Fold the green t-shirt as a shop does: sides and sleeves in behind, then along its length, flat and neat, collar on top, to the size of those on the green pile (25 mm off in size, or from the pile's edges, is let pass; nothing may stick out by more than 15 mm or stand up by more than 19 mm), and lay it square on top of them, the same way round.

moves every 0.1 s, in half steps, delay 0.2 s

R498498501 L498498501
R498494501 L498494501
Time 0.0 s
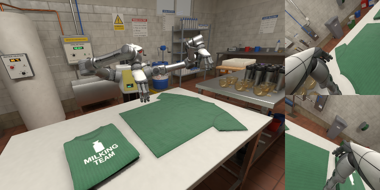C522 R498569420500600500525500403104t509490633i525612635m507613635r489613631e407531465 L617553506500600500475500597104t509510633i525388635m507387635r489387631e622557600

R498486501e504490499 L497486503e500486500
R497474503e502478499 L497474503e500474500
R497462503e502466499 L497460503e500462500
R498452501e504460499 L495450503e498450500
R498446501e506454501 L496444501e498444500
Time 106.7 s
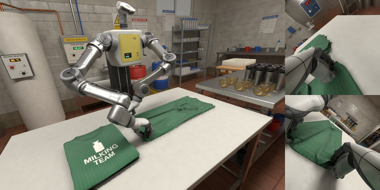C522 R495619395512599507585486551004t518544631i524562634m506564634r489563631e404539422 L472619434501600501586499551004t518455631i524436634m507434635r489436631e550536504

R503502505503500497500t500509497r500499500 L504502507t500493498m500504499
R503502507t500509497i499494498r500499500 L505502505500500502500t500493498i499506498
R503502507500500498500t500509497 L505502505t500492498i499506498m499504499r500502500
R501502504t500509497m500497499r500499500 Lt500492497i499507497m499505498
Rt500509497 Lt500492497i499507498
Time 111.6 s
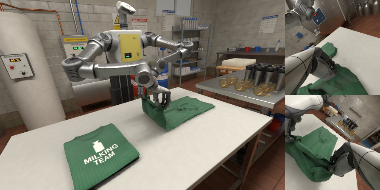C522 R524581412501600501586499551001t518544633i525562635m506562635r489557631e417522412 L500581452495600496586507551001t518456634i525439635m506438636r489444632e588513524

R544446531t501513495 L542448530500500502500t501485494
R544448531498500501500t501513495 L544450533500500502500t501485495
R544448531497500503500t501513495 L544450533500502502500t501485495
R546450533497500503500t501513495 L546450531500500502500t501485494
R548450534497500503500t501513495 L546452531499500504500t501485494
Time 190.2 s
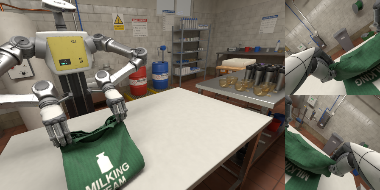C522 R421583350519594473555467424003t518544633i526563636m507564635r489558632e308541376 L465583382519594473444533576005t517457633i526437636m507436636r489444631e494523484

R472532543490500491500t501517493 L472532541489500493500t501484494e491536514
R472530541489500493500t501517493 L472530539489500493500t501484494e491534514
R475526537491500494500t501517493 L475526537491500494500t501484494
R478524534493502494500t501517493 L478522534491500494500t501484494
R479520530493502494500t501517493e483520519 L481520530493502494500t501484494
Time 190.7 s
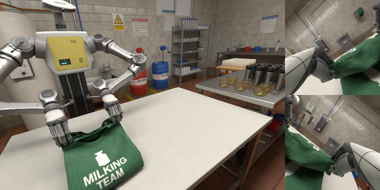C522 R414591360526590464553456428003t518544633i526563636m507564635r489558632e300551384 L458591392526590464447544572004t517457633i526437636m506436636r489444631e492533489

R481516526493500496500t501517493 L483518527495502495500t501484494
R484512523495500497500t501517493 L484514523495500497500t501484494
R487512520497500497500t501517493 L487510520t501484494
R488508516497500497500t501517493 L490508516497500497500t501484494
R491506512t501517493 L493504511t501484494
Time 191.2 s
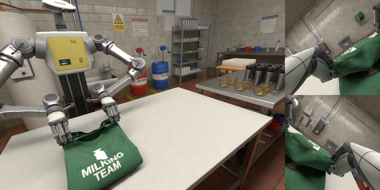C522 R410595366529586459550450430003t518544633i526563636m507564635r489558632e295555389 L454595398529587459449550570004t517457633i526437636m506436636r489444631e490540492

Rt501517493 L496504507t501484494
R499500504t501517493 L497500505t501484494
Rt501517493 Lt501484494e501496496
Rt501517493 Lt501484494
Rt501517493 Lt501484494
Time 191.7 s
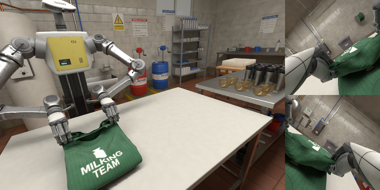C522 R408596367530586459550449430003t518544633i526563636m507564635r489558632e294556390 L453596399530586458450551570004t517457633i526437636m506436636r489444631e490541493

Rt501517493 Lt501484494
Rt501517493 Lt501484494
Rt501517493 Lt501484494
Rt501517493 L502498500t501484494
R500498502498500500500t501517493 Lt501484494
Rt501517493 L500498500t501484494
R500498502t501517493 Lt501484494
Rt501517493 Lt501484494
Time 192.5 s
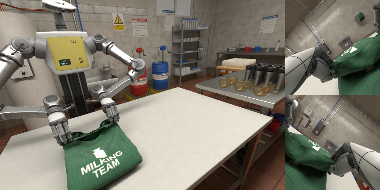C522 R408596367530586458550448430003t518544633i526563636m507564635r489558632e294557390 L453596399530586458450551570004t517457633i526437636m506436636r489444631e490541493

Rt501517493 Lt501484494
Rt501517493 Lt501484494
Rt501517493 Lt501484494
Rt501517493 Lt501484494
Rt501517493 Lt501484494
Rt501517493 Lt501484494
Rt501517493 Lt501484494
Rt501517493 Lt501484494
Rt501517493 Lt501484494
Rt501517493 Lt501484494
Rt501517493 Lt501484494
Rt501517493 Lt501484494
R497500503t501517493 L499500504498500500500t501484494
R497500505t501517493 L497502505t501484494
R496504509499500498500t501517493 L494504509497500497500t501484494
R493506513497500497500t501517493 L493506513497500497500t501484494
R491510514493500496500t501517493 L490510516495500497500t501484494
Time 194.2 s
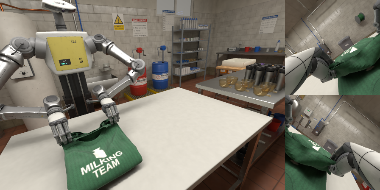C522 R408596367530586458550448431003t518544633i526563636m507564635r489558632e294557390 L453596399530585458450552569004t517457633i526437636m506436636r489444631e489542493

R488512518493500494500t501517493 L490512518493500496500t501484494
R487514520493500494500t501517493e492510515 L487514520491500494500t501484494e489516504
R487514522491500494500t501517493e492508515 L487516522491500494500t501484494e489516502
R487512520491500494500t501517493 L485514519493500494500t501484494
R487514522491500494500t501517493 L487514520493500494500t501484494
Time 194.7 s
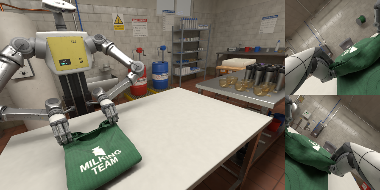C522 R406600371534582453548442434003t518544633i526563636m507564635r489558632e291560394 L450599403534581453453558566004t517457633i526437636m506436636r489444631e487546494

R487512522493500494500t501517493 L487510520491500494500t501484494
R487510520493500494500t501517493 L487510520491500496500t501484494
R488508516493500496500t501517493 L488508518493500496500t501484494
R491506512495500497500t501517493 L491506514495500497500t501484494
R494502509t501517493 L496502509t501484494
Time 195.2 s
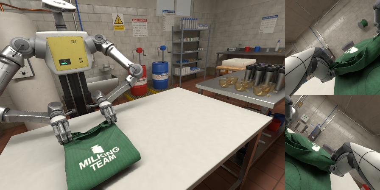C522 R402603376538576447544435438003t518544633i526563636m507564635r489558632e288563399 L447603407537576447455565562004t517457633i526437636m506436636r489444631e484551497

R497500505498500500500t501517493 L497500505499500498500t501484494
Rt501517493 Lt501484494
Rt501517493 Lt501484494
R499498504t501517493 Lt501484494
Rt501517493 Lt501484494
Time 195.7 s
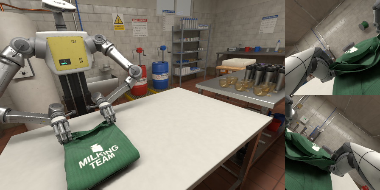C522 R401604377539575446544433440003t518544633i526563636m507564635r489558632e288563400 L446604409539574446457567560004t517457633i526437636m506436636r489444631e483552497

Rt501517493 Lt501484494
Rt501517493 Lt501484494
Rt501517493 Lt501484494
Rt501517493 Lt501484494
Rt501517493 Lt501484494
Rt501517493 Lt501484494
Rt501517493 Lt501484494
Rt501517493 Lt501484494
Rt501517493 Lt501484494
Rt501517493 Lt501484494
Rt501517493 Lt501484494
Rt501517493 Lt501484494
Rt501517493 Lt501484494
Rt501517493 Lt501484494
Rt501517493 Lt501484494
Rt501517493 Lt501484494
Rt501517493 Lt501484494
Rt501517493 Lt501484494
Rt501517493 Lt501484494
Rt501517493 Lt501484494
Rt501517493 Lt501484494
Rt501517493 Lt501484494
Rt501517493 Lt501484494
Rt501517493 Lt501484494
Rt501517493 Lt501484494
Rt501517493 Lt501484494
Rt501517493 Lt501484494
Rt501517493 Lt501484494
Rt501517493 Lt501484494
Rt501517493 Lt501484494
Rt501517493 Lt501484494
Rt501517493 Lt501484494
Rt501517493 Lt501484494
Rt501517493 Lt501484494
Rt501517493 Lt501484494
Rt501517493 Lt501484494
Rt501517493 Lt501484494
Rt501517493 Lt501484494
Rt501517493 Lt501484494
Rt501517493 Lt501484494
Rt501517493 Lt501484494
Rt501517493 Lt501484494
Rt501517493 Lt501484494
Rt501517493 Lt501484494
Rt501517493 Lt501484494
Rt501517493 Lt501484494
Rt501517493 Lt501484494
Rt501517493 Lt501484494
Rt501517493 Lt501484494
Rt501517493 Lt501484494
Rt501517493 Lt501484494
Rt501517493 Lt501484494
Rt501517493 Lt501484494
Rt501517493 Lt501484494
Rt501517493 Lt501484494
Rt501517493 Lt501484494
Rt501517493 Lt501484494
Rt501517493 Lt501484494
Rt501517493 Lt501484494
Rt501517493 Lt501484494
Rt501517493 Lt501484494
Rt501517493 Lt501484494
Rt501517493 Lt501484494
Rt501517493 Lt501484494
Rt501517493 Lt501484494
Rt501517493 Lt501484494
Rt501517493 Lt501484494
Rt501517493 Lt501484494
R497500505t501517493 L499500506t501484494
R496500509t501517493 L496502509t501484494
R495502513t501517493 L495502513t501484494
R495502513t501517493 L494502515t501484494
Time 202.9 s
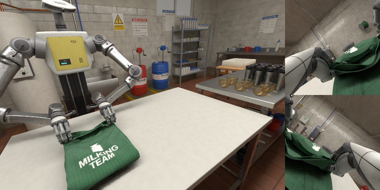C522 R401604378539575446544433440003t518544633i526563636m507564635r489558632e287564400 L446604409539574446457567561004t517457633i526437636m506436636r489444631e483552497

R495502511t501517493 L495502513t501484494e500500498
R496500509t501517493 Lt501484494
Rt501517493 Lt501484494
Rt501517493 L500498502t501484494
Rt501517493 Lt501484494
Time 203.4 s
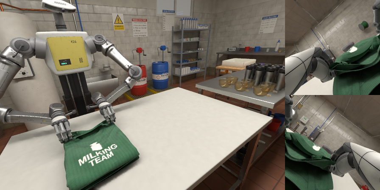C522 R400605380539575446544433440003t518544633i526563636m507564635r489558632e287565402 L445605411539574446457567561004t517457633i526437636m506436636r489444631e483553498

Rt501517493 L499498504t501484494
Rt501517493 Lt501484494
Rt501517493 Lt501484494
R499500504t501513495i497490496m499495498r500500499 L499500504t501488495i498510496m500506497r500498500
R497502503t500504499i498494498m499497499r500502500 L497502503t500497499i499505498m500504498r500495500
R497502505t499493501i499502499m500502500r500508500 L497502505t499507501i499498499m500498499r500491500
R497502505t499495501i500499499m500499500r500504500 L497502505t499505502i499500500m500500499r500494500
R499502506t499492501i500503500m500502500r500506500e503498497 L499502506t499507501i499496500m500497500r500494500
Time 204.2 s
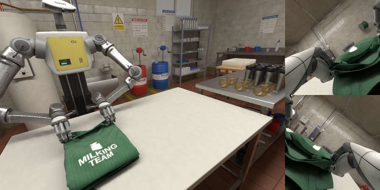C522 R400605380539575446544433440006t517541634i525563636m506564635r489561632e286565402 L444605412539574446457567560008t517460634i525436635m507436635r489439631e483553498

R499502506t499495500i500501500m500501500r500501500e503496497 L499502506i500498500m500499500r500498500
Rt499495500i500504500m500504500r500504500e502498499 L497502505t499507500i500495500m500496500r500495500
R497500505t500501500i500501500m500501500r500501500 Lt500501500i500499500m500499500r500499500
R497502505t500498500i500503500m500503500r500504500 L497500503t500502500i500497500m500497500r500496500
R497502505t499495500i500506500m500506500r500506500 L497500505t500502499i500496500m500496500r500495500
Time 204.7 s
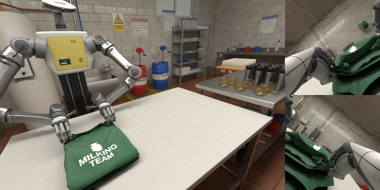C522 R399606381539575446544433440017t516533635i525567635m507567635r489567632e286564402 L444606413539574446457567560022t515469635i525431635m507431635r489431631e482554498

R496500507 L496502509
R493498511 L493500513t500502500
R488498516 L490498516
R485498521 L485498521
R483498527500500500500 L481498526
